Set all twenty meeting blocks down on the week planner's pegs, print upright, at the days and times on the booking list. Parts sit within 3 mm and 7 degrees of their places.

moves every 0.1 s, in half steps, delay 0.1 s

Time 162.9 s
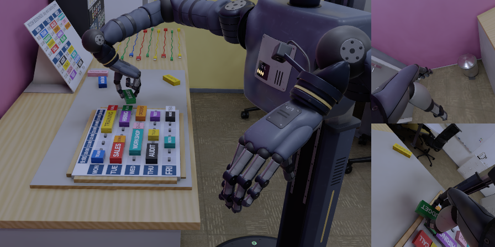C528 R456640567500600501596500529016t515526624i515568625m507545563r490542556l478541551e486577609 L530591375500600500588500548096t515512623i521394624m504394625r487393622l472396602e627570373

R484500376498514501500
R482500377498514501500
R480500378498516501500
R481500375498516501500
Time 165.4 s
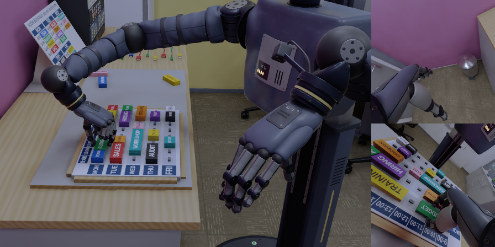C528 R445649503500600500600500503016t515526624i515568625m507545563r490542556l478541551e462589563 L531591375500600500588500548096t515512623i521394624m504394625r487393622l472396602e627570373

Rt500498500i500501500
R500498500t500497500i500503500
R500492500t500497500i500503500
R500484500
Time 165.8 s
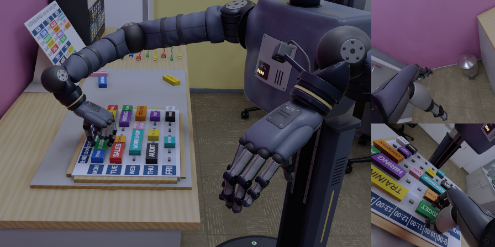C528 R445649503500600500600500503019t515523624i515569625m507545563r490542556l478541551e462589563 L531591375500600500588500548096t515512623i521394624m504394625r487393622l472396602e627570373

R501474502t500499500i500502500m500500501r500500501l500500501e496480504
R500470504500502500500m500499505r500500503l500499503e497480508
R496474522500514500500m500498507r500499503
R490482547500532500500t500499500m499498508r500498507l501498505
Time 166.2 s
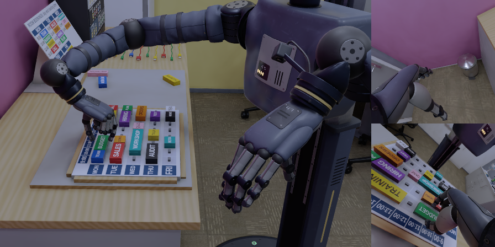C528 R445644503500600500600500503022t515522624i514572625m507545564r490542557l478541552e462586564 L531591375500600500588500548096t515512623i521394624m504394625r487393622l472396602e627570373

R484490584500556500500m499500506r500499505l500500504
R478494616500576500500m500500502l500500503
R475498632499586498500m500500502r500500502l500500502
R475498632499588498500m500500502r500500502
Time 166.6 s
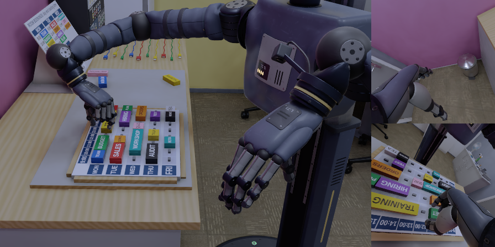C528 R442641521499600500593501463022t515521624i515573626m506543572r490541564l478540557e468584584 L530591375500600500588500548096t515512623i521394624m504394625r487393622l472396602e627570373

R476500629500588500500
R478500628500588500500r500500501l501500501
R476500629500586500500
R476500629500586500500
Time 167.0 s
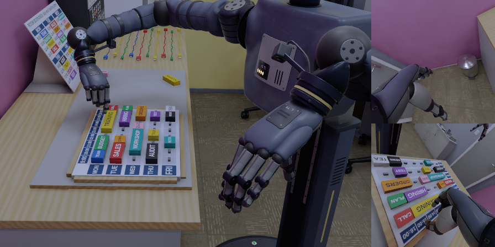C528 R437641550500600500549500413022t515521624i515573626m506543574r490541566l478540559e487578610 L530591375500600500588500548096t515512623i521394624m504394625r487393622l472396602e627570373

R476500629501586502500
R476500629501586502500
R476500629500586500500e569464534
R476500629500588500500e558476526
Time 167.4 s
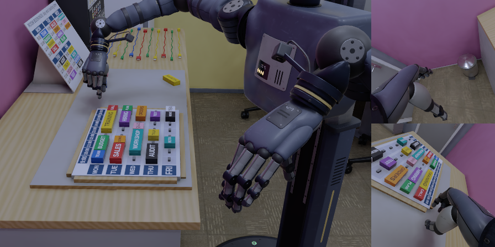C528 R432641579500600500484500401022t515521624i515573626m506543574r490540566l479540559e504568622 L531591375500600500588500548096t515512623i521394624m504394625r487393622l472396602e627570373

R476500629501588502500
R476502629501586502500
R475506627501586502500
R475514623500582500500
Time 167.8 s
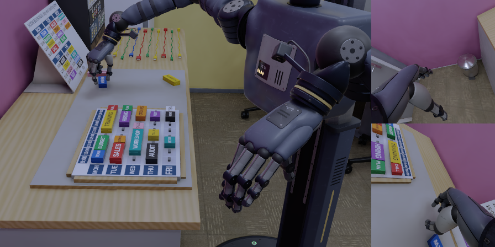C528 R427641608500600500426500433022t515521624i515573626m506543574r490540566l479540559e515562626 L531591376500600500588500548096t515512623i521394624m504394625r487393622l472396602e627570373

R481520599500566500500
R486522570503548501500
R492514533503524501500
R496506506
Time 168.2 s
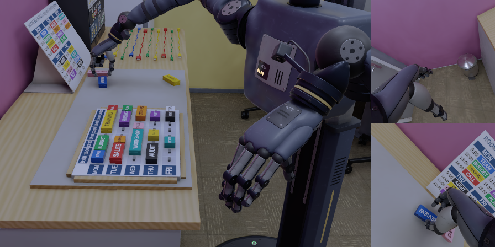C528 R423644630500600499402500478022t515521624i515573626m506543574r490540566l479540559e515559626 L530591376500600500588500548096t515512623i521394624m504394625r487393622l472396602e627570373

R499502498502500499500
hold
hold
hold
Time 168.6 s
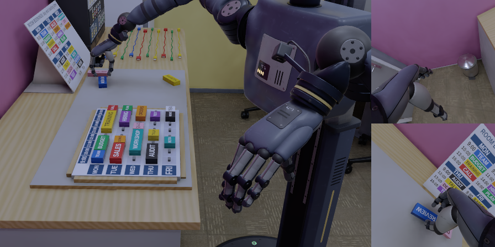C528 R423645631500600500402500481022t515521624i515573626m506543574r490540566l479540559e514559625 L531591375500600500588500548096t515512623i521394624m504394625r487393622l472396602e627570373

hold
R501500497
hold
hold
hold
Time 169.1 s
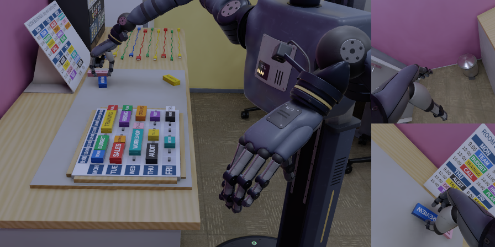C528 R423645631500600500402500481022t515521624i515573626m506543574r490540566l479540559e514559625 L531591375500600500588500548096t515512623i521394624m504394625r487393622l472396602e627570373

R500516500t500496500i500504500
R500530500
R500532500
R500526500
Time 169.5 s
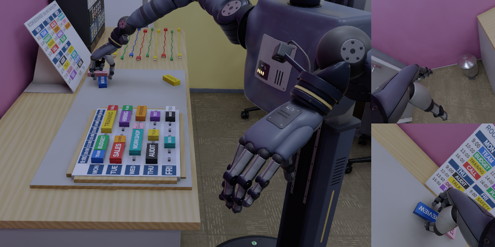C528 R423649631500600500402500481027t514518624i515577626m506543574r490540566l479540559e513560625 L531591375500600500588500548096t515512623i521394624m504394625r487393622l472396602e627570373

R499514498
hold
hold
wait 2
Rt500509500i500491500
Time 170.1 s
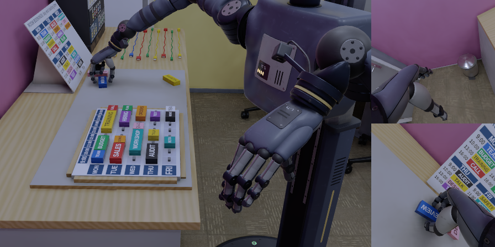C528 R423652631500600500402500481028t514517624i515577626m506543574r490540566l479540559e512562625 L531591375500600500588500548096t515512623i521394624m504394625r487393622l472396602e627570373

Rt500512500i500487500
Rt501504500i501496500
Rt501507499i501493498m500500498r500500498l500500499
Rt501512497i502488496m500500497r500500497l500500497
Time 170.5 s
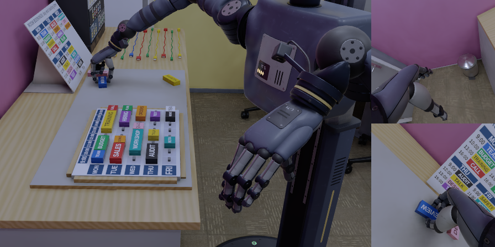C528 R423652631500600500402500481017t515524624i515570626m506543574r490540566l479540559e512562625 L531591375500600500588500548096t515512623i521394624m504394625r487393622l472396602e627570373

Rt501514497i501487497m500500497r500500497
R500486500t501515497m500500497r500500497l501500498
R500464500m500500497r500500497l501501498e518488504
R507458492500492500500t501513497i502487497m500500497l501501498
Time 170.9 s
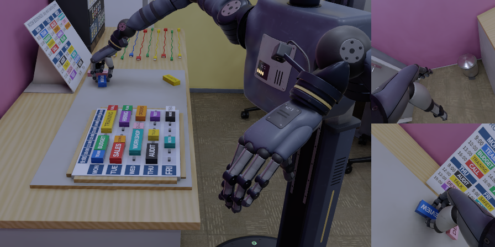C528 R423650631500600500402500481014t515527624i515568625m506544570r490540562l479540556e512562625 L530591376500600500588500548096t515512623i521394624m504394625r487393622l472396602e627570373

R519470475498478501500i502486496m500500497r500500497l500500498
R536484452500458500500m500500497l500500498
R559494425500432500500m500500497r500501497l500500498
R571496410499416498500
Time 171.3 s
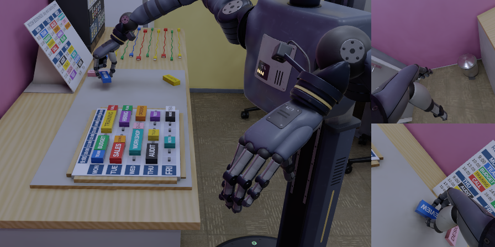C528 R429644623500600501409500458014t515526624i515568625m506544566r490540559l479540553e518559627 L530591375500600500588500548096t515512623i521394624m504394625r487393622l472396602e627570373

R573498405499412498500i502487497m500501498r500501498l500501498e522512507
R574496402499412498500e513510504
R574490402499412498500e505506502
R572486403499412498500m500501499r500501499e497502499
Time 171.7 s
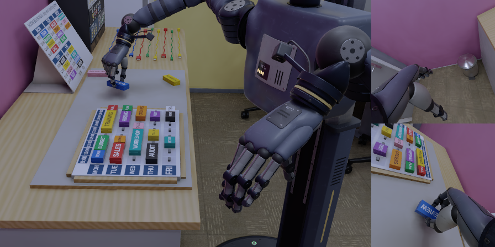C528 R444643602500600501454500411015t515526624i515568625m506544564r490541557l478541551e523561628 L531591375500600500588500548096t515512623i521394624m504394625r487393622l472396602e627570373

R572482403499412498500e487504497
R575486404499412498500e478510496
R575494404499412498500
R574500402499412498500
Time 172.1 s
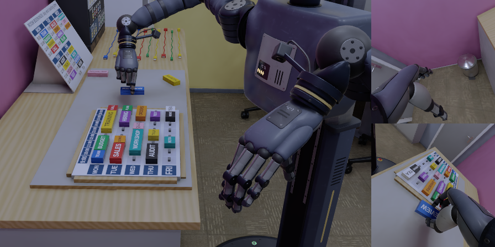C528 R460640580499600500519501402015t515526624i515568625m506545563r490542556l478541551e521562628 L531591375500600500588500548096t515512623i521394624m504394625r487393622l472396602e627570373

R574502402499412498500
R574500402499412498500
R572500403501412497500
R573502405501412497500
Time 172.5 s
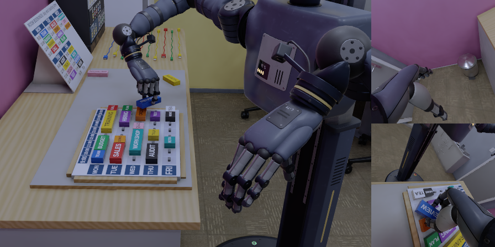C528 R476640558499600500576501436015t515526624i515568625m506545563r490542556l478541551e510566624 L531591375500600500588500548096t515512623i521394624m504394625r487393622l472396602e627570373

R573506405499412498500
R563508416500424500500
R548508435500444500500
R530506462499466498500
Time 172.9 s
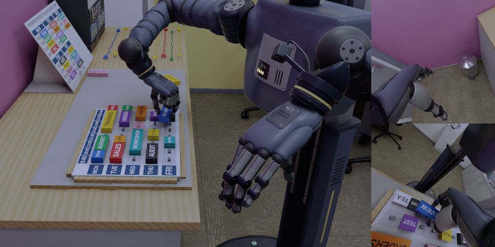C528 R490642539499600500600501492015t515526624i515568625m506545563r490542556l478541551e489577612 L530591375500600500588500548096t515512623i521394624m504394625r487393622l472396602e627570373

R513504487499486498500
R504500498
hold
hold
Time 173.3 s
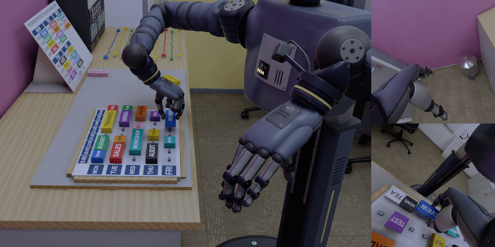C528 R493642536500600500600500502015t515526624i515568625m506545563r490542556l478541551e483580606 L530591376500600500588500548096t515512623i521394624m504394625r487393622l472396602e627570373

R499508498500500500500
R498514496500498500500
R497520499
R498524501
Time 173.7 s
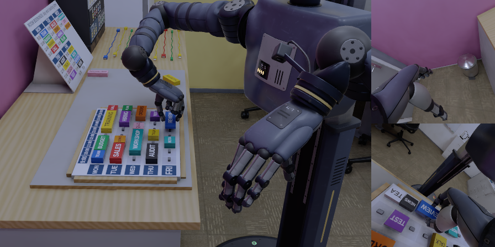C528 R493644535500600500600500503015t515526624i515568625m506545563r490542556l478541551e483581606 L531591375500600500588500548096t515512623i521394624m504394625r487393622l472396602e627570373

R501522502
R501516502
R500508500
hold
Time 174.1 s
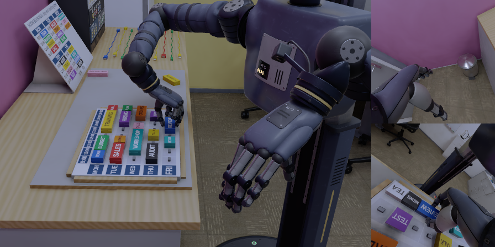C528 R493649535500600500600500503015t515526624i515568625m506545563r490542556l478541551e483583605 L531591375500600500588500548096t515512623i521394624m504394625r487393622l472396602e627570373

hold
R500502500t500510498i501490498r500501500
Rt500503499i500497499
Rt500499500i500501500r500499500
R500500500t500498500i500502500r500499500
R500492500t500497500i500503500
R500484500t500496500i500504500
R500474500t500493500i500506500m500499505r500500503l500500503
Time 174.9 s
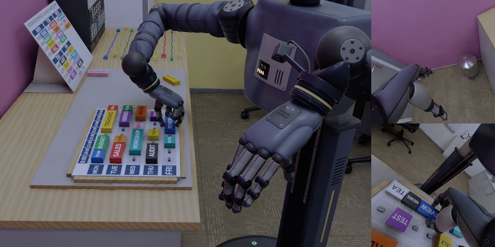C528 R493648535500600500600500503019t515524624i515571625m506545563r490542556l478541551e483583605 L530591375500600500588500548096t515512623i521394624m504394625r487393622l472396602e627570373

R497470504m500498507r500499503l500499503
R488474520500494500500m500498508r500499507l501498506
R474484538500484500500m500500506r499500504l500499503
R452490569500472500500r500500503l500500503
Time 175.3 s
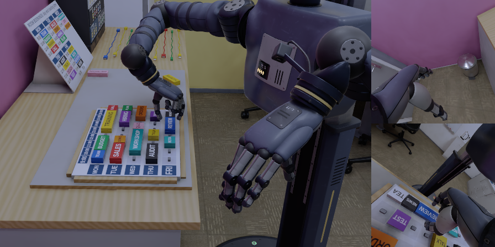C528 R491642537500600500600500505028t515517624i515577625m506543570r491541560l478540555e484580607 L531591375500600500588500548096t515512623i521394624m504394625r487393622l472396602e627570373

R433494594500464500500r500500502l500500502
R428498606503460501500m500500501r500500502
R427500609503458501500r500500502l500500501
R426500607500458500500l500500501
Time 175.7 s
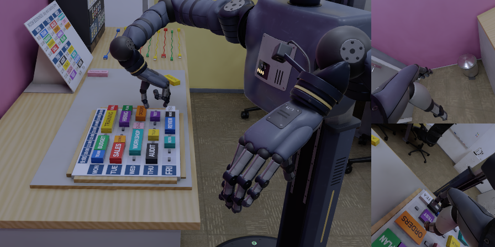C528 R479641556500600499596500529028t515517624i515577625m506544574r490541564l478540558e490576613 L531591375500600500588500548096t515512623i521394624m504394625r487393622l472396602e627570373

R426500607501458502500r500499501
R426500610503458501500
R426500610503458501500r500500501
R426500607503458501500l501499501
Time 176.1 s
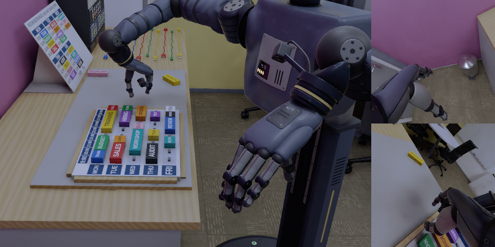C528 R463641580500600499582500558028t515517624i515577625m506544574r490540566l478540559e496573617 L531591375500600500588500548096t515512623i521394624m504394625r487393622l472396602e627570373

R426500607504458503500
R425502608502458504500
R426500610501458502500
R426500610501456502500
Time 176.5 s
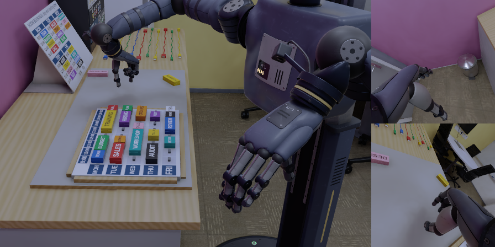C528 R447641604500600499560500580028t515517624i515577625m506544574r490540566l479539560e499571619 L531591375500600500588500548096t515512623i521394624m504394625r487393622l472396602e627570373

R425500608502456504500
R425500608504458503500
R425502608504458503500
R424508606501456502500
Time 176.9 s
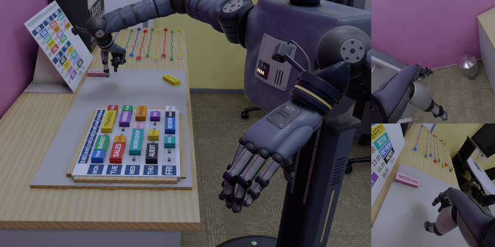C528 R431641628501600499532500595028t515517624i515577625m506544574r490540566l479539560e499571619 L531591375500600500588500548096t515512623i521394624m504394625r487393622l472396602e627570373

R427514604501458502500
R441520584502466504500
R457520558502476504500
R477512530504488503500
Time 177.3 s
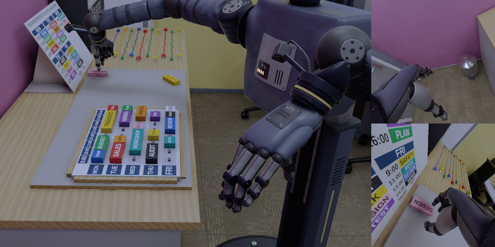C528 R417643650501600499503501600028t515517624i515577625m506544574r490540566l479539560e494575616 L530591376500600500588500548096t515512623i521394624m504394625r487393622l472396602e627570373

hold
hold
R500502500
R498504501
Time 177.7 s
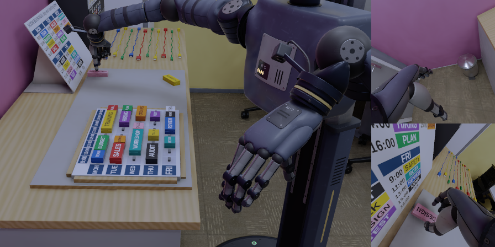C528 R414645654500600500498500600028t515517624i515577625m506544574r490540566l479539560e492576614 L531591375500600500588500548096t515512623i521394624m504394625r487393622l472396602e627570373

R498516501
R499530498500498500500
R500532500
R501524502
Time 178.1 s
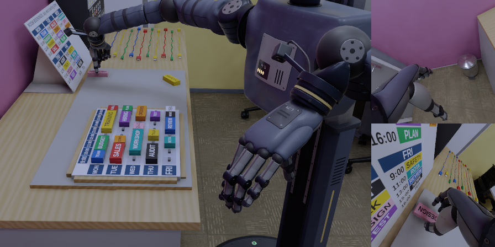C528 R414649654500600500497500600028t515517624i515577625m506544574r490540566l479539560e492577614 L531591375500600500588500548096t515512623i521394624m504394625r487393622l472396602e627570373

R500512500
R499504498
hold
hold
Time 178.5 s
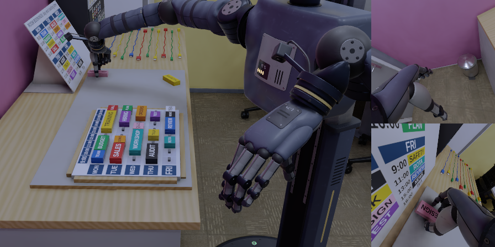C528 R414652654500600500497500600028t515517624i515577625m506544574r490540566l479539560e491579613 L530591375500600500588500548096t515512623i521394624m504394625r487393622l472396602e627570373

Rt500508500i500492500
Rt500512500i500488500
Rt500502500i500496500
Rt501505499i501495499m500500499r500500499l500500499
Rt501510498i501490498m500500497r500500497l500500497
